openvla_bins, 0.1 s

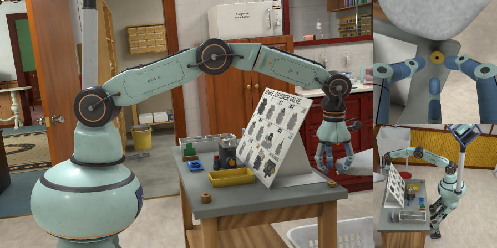R 436 130 1146, 7 96 28, -12 29 -95, 32, tips 0 -24 146, 21 11 146, -20 12 146. Base. Camera 449, -9 -98 -19

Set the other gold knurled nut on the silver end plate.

128 135 129 128 128 128 57 128 128 128 128 128 128 128 128 128 128 128 128
